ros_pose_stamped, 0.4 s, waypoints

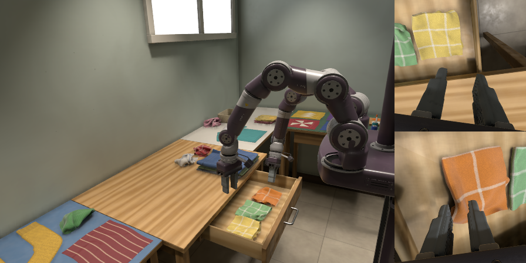R 401 -166 747, 0 45 -89, 0 89 45, 23. L 440 269 926, 1 0 -100, 33 94 0, 36. Base. Camera 29 1100 1485, 52 -79 -32, -85 -53 -7
right_pose: {position: {x: 0.4013, y: -0.1660, z: 0.7474}, orientation: {x: 0.002, y: 0.973, z: 0.229, w: 0.001}}
right_gripper: {position: 0.0232}
left_pose: {position: {x: 0.4396, y: 0.2689, z: 0.9263}, orientation: {x: 0.169, y: 0.986, z: -0.001, w: 0.004}}
left_gripper: {position: 0.0356}
base: {forward: 0.0000, left: 0.0000, turn_left: 0.000}

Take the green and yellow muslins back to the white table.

right_pose: {position: {x: 0.4011, y: -0.1539, z: 0.8175}, orientation: {x: 0.000, y: 0.993, z: 0.122, w: 0.000}}
right_gripper: {position: 0.0272}
left_pose: {position: {x: 0.4395, y: 0.2691, z: 0.9264}, orientation: {x: 0.169, y: 0.986, z: -0.002, w: 0.004}}
